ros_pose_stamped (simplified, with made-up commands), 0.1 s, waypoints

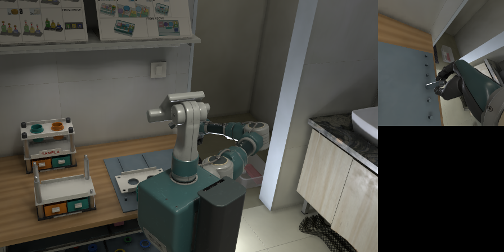R 533 -540 102, 0 0 -100, 59 -80 0, 15, tips 15 30 125, 24 59 126, 7 61 125, -10 40 66, -21 39 60. Base. Camera -563 638 1092, 61 -64 -47, -70 -71 7
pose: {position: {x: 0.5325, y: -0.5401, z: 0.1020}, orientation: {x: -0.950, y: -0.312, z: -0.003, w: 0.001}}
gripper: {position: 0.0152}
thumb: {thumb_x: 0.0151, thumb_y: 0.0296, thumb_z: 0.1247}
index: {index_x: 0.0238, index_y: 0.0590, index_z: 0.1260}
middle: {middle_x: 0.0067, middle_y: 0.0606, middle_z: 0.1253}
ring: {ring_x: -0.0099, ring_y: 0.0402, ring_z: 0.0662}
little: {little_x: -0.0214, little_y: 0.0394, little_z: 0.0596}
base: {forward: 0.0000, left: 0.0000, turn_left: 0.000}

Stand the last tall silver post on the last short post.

pose: {position: {x: 0.5326, y: -0.5402, z: 0.1016}, orientation: {x: -0.950, y: -0.312, z: -0.003, w: 0.002}}
gripper: {position: 0.0000}
thumb: {thumb_x: 0.0159, thumb_y: 0.0375, thumb_z: 0.1226}
index: {index_x: 0.0234, index_y: 0.0565, index_z: 0.1256}
middle: {middle_x: 0.0063, middle_y: 0.0582, middle_z: 0.1239}
ring: {ring_x: -0.0100, ring_y: 0.0410, ring_z: 0.0649}
little: {little_x: -0.0214, little_y: 0.0393, little_z: 0.0576}
base: {forward: 0.0000, left: -0.0004, turn_left: -0.001}
